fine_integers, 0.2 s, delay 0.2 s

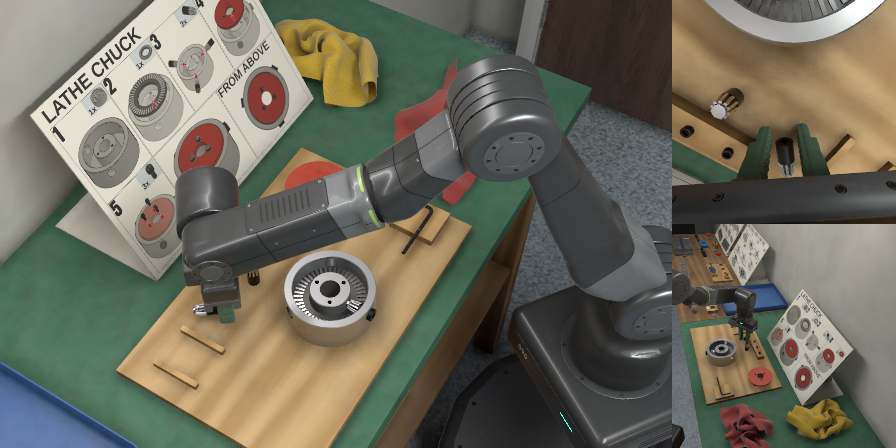R 588 -217 26, 0 0 -100, 26 97 0, 25. Camera 715 489 1147, -23 -55 -80, -92 39 -1
58765,-21732,2647,4056,31145,-39,2533

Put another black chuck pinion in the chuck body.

58744,-21686,2894,4535,31088,-36,33
